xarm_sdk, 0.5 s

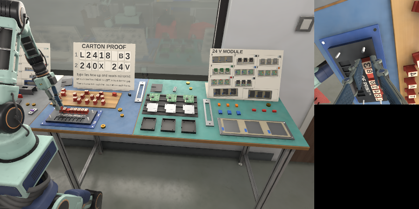R 434 76 48, -13 -24 -96, 99 -1 -13, 20. Base. Camera -456 -591 746, 80 10 -59, 11 -99 -2
arm.set_servo_cartesian([434.4, 76.2, 47.9, -172.1, 13.8, 91.2])
arm.set_gripper_position(124)
base.move(0.0, 0.0, 0.0)

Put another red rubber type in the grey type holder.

arm.set_servo_cartesian([437.2, 77.3, 43.9, -175.3, 9.4, 90.4])
arm.set_gripper_position(65)
base.move(0.0, -0.1, 0.0)
